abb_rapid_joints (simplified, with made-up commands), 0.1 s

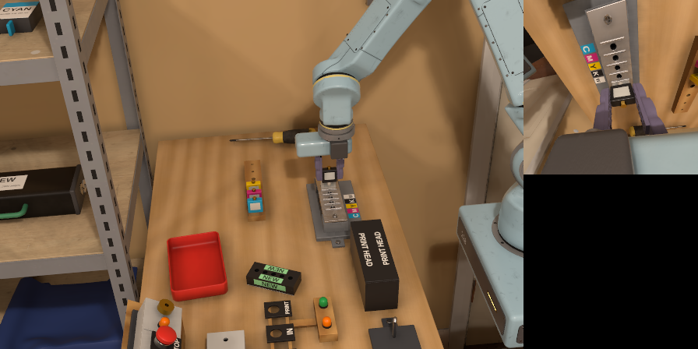R joints 44 22 35 125 -32 44 -95, 436 -101 946, 0 0 -100, 100 0 0, 28. Torso joints 496. Base. Camera 592 1047 1755, -1 -82 -57, -100 5 -7
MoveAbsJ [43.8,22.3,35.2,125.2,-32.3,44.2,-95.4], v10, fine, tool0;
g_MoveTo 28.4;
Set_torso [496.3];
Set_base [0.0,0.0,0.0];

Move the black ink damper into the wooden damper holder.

MoveAbsJ [44.2,21.4,36.5,120.7,-31.6,50.5,-99.2], v200, fine, tool0;
g_MoveTo 0.0;
Set_base [0.0,0.1,0.0];
